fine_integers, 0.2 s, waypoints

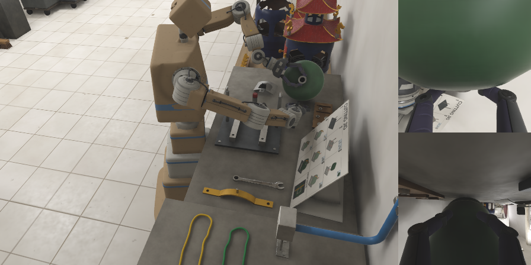R 587 1 52, 38 84 -37, -91 41 0, 44, tips 0 -31 146, 0 30 146. L 574 -14 223, 86 -38 -34, 49 40 77, 30, tips 0 20 144, 0 -26 148. Base. Camera 100 -1340 1066, -2 76 -65, 100 -2 -6
58721,74,5198,-11048,17046,7392,4402,0,-3060,14628,0,3002,14629,57411,-1360,22251,12408,14879,3661,2977,0,1999,14439,0,-2638,14759,0,0,0

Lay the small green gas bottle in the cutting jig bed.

58900,687,5202,-11083,17029,7426,4394,0,-3014,14552,0,3035,14635,57597,-1200,22474,12352,14912,3600,1492,0,-668,13158,0,1997,12143,-4,-10,-3
